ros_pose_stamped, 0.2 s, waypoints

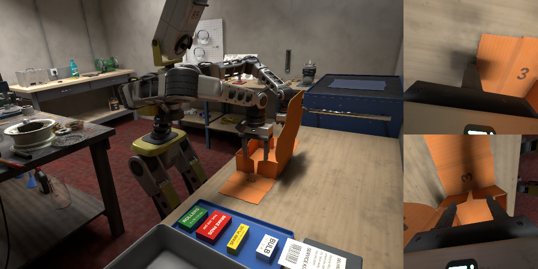R 439 -41 86, 1 0 -100, -100 1 -1, 69. L 438 354 16, 6 0 -100, -8 -100 -1, 0. Base. Camera 743 -816 508, -53 76 -37, 84 55 -6
right_pose: {position: {x: 0.4394, y: -0.0413, z: 0.0862}, orientation: {x: -0.704, y: 0.710, z: -0.004, w: 0.005}}
right_gripper: {position: 0.0688}
left_pose: {position: {x: 0.4377, y: 0.3544, z: 0.0164}, orientation: {x: -0.999, y: 0.038, z: -0.030, w: 0.003}}
left_gripper: {position: 0.0000}
base: {forward: 0.0000, left: 0.0000, turn_left: 0.000}

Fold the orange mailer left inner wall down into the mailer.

right_pose: {position: {x: 0.4395, y: -0.0427, z: 0.0773}, orientation: {x: -0.704, y: 0.710, z: 0.000, w: 0.000}}
right_gripper: {position: 0.0695}
left_pose: {position: {x: 0.4379, y: 0.3493, z: 0.0272}, orientation: {x: -0.994, y: 0.042, z: -0.103, w: -0.010}}
base: {forward: 0.0000, left: -0.0001, turn_left: 0.000}
